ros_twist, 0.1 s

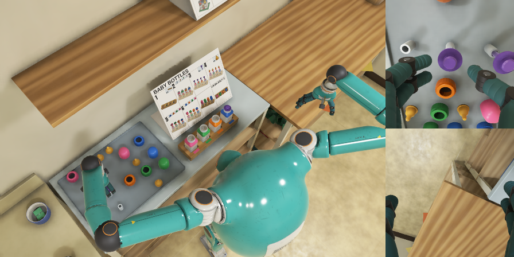R 150 -429 281, 0 0 -100, 75 66 0, 126, tips 0 -75 146, 12 74 147, -12 74 147. L 362 508 117, -1 0 -100, 98 20 -1, 44, tips 0 31 146, 12 -30 147, -12 -30 147. Base. Camera -221 445 1453, 41 -27 -87, -52 -85 2

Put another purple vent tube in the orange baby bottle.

right_twist: {linear: {x: 0.000, y: 0.000, z: 0.000}, angular: {x: 0.00, y: 0.00, z: 0.00}}
right_gripper: {position: 0.126}
right_thumb: {thumb_x: 0.000, thumb_y: 0.000, thumb_z: 0.000}
right_index: {index_x: 0.000, index_y: 0.000, index_z: 0.000}
right_middle: {middle_x: 0.000, middle_y: 0.000, middle_z: 0.000}
left_twist: {linear: {x: 0.001, y: -0.001, z: -0.075}, angular: {x: 0.00, y: 0.00, z: 0.00}}
left_gripper: {position: 0.044}
left_thumb: {thumb_x: 0.000, thumb_y: 0.000, thumb_z: 0.000}
left_index: {index_x: 0.000, index_y: 0.000, index_z: 0.000}
left_middle: {middle_x: 0.000, middle_y: 0.000, middle_z: 0.000}
cmd_vel: {linear: {x: 0.000, y: 0.000}, angular: {z: 0.00}}
